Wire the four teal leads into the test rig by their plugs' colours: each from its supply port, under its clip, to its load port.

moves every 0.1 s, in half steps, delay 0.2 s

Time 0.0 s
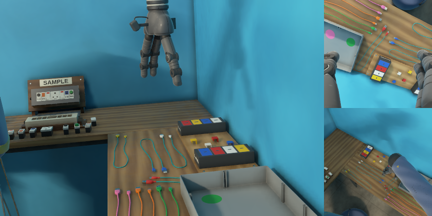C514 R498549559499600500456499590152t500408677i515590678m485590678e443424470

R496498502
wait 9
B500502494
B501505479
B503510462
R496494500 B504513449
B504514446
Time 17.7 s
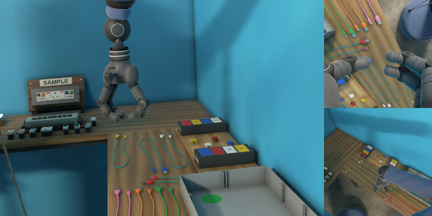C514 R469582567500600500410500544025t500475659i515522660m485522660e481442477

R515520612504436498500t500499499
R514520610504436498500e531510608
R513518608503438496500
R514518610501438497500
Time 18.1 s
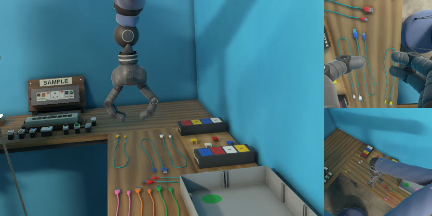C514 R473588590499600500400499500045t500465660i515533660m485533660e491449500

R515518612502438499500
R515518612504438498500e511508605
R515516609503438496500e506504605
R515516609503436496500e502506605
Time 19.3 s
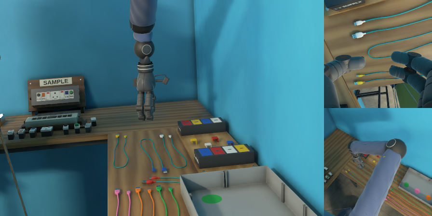C514 R483607661499600503488503401045t500465659i515533660m485533660e494456571

R502510517501486497500
Re497502511
R498498501
hold
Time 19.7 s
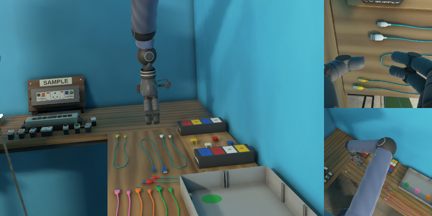C514 R485614671500600503512503401045t500465659i515533660m485533660e491459582

hold
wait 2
R499500498
hold
hold
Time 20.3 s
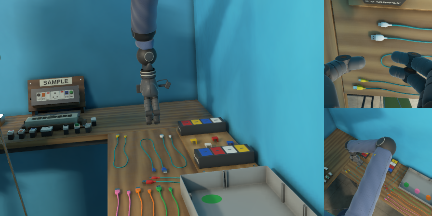C514 R485614671500600504512504401045t500465659i515533660m485533660e491459582

hold
R515514508500502500500
R534532514500504500500
R542542517500506500500
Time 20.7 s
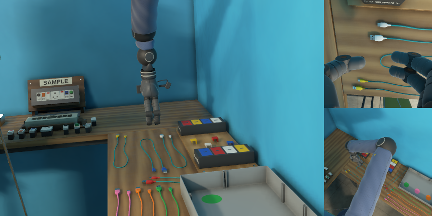C514 R485614670500600504512504401045t500465659i515533660m485533660e491459582

R540540516
R524540512e496554506
R507540505e499564494
R498532501
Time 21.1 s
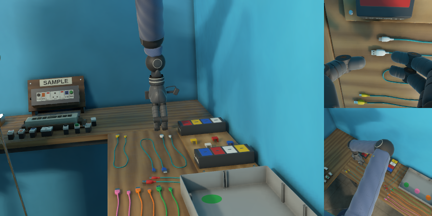C514 R493622673499600504509504400045t500465659i515533660m485533660e490466585

R498520501
R496512502
hold
hold
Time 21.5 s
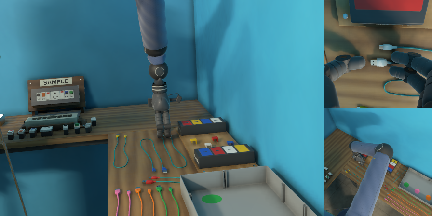C514 R494629674500600504509504400045t500465659i515533660m485533660e490475585

R498500501500502500500
R498502501
hold
hold
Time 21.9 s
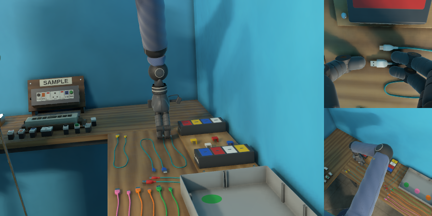C514 R494630674500600504508504400045t500465659i515533660m485533660e490476585

R493498513500494500500
R486496525500490500500m500501501
R479498533500488500500
R474498533502488499500
R470498533502488499500
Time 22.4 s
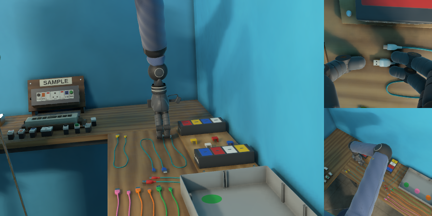C514 R493630676499600504511504401045t500465659i515533660m485533660e489476587

R468498534499490498500
R466498535499490498500
R465498536500490500500
R465500533500490500500e488522520
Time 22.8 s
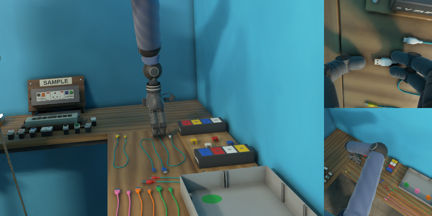C514 R488630682499600504519504402045t500465659i515533660m485533660e487476594

R468496530500490500500e491530509
R475480517e497512504
R489464501m500499500e504488495
R512456480500508500500
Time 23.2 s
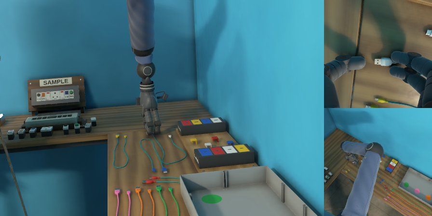C514 R482630690499600503526504404045t500465659i515533660m485533660e484479598

R533460463500516500500
R543464453500522500500
R547464451500524500500
R545466452500524500500
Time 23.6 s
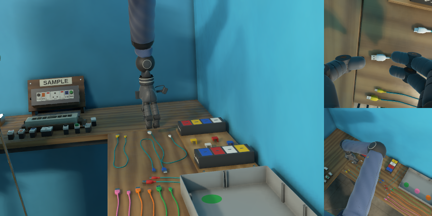C514 R483622687500600504522504403045t500465659i515533660m485533660e487475593

R542468456500522500500
R525480474500514500500
R506490490
hold
